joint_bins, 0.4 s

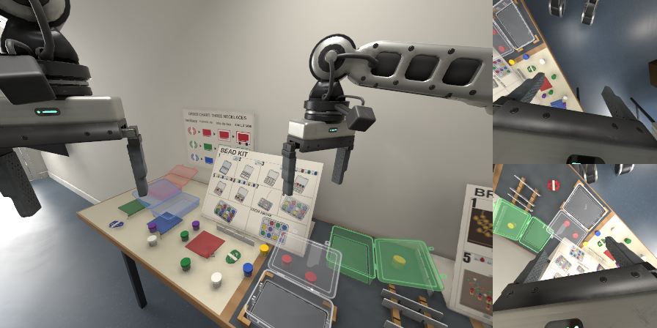R joints 148 55 -123 105 -57 99 -137, 375 -277 314, 0 0 -100, 0 100 0, 110. L joints 135 23 -103 88 -50 97 -117, 397 77 352, 0 0 -100, 0 100 0, 110. Torso joints 313. Base. Head -22 21. Camera 127 -35 476, 87 -35 -36, -37 -93 0

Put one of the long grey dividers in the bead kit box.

128 128 128 128 128 128 128 255 128 128 128 127 128 128 128 255 128 145 128 133 128 128
